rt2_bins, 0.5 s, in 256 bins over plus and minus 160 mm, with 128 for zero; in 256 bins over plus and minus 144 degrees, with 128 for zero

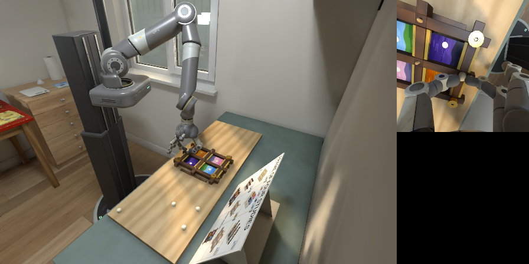R 414 -53 63, 0 0 -100, -99 13 0, 9, tips 0 -18 159, 30 95 176, 0 14 161, -30 94 176. Base. Camera 622 -885 729, -15 83 -54, 98 19 1

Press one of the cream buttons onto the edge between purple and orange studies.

0 127 128 132 128 128 128 255 128 128 128 128 128 128 128 128 128 128 128 128 128 128 128
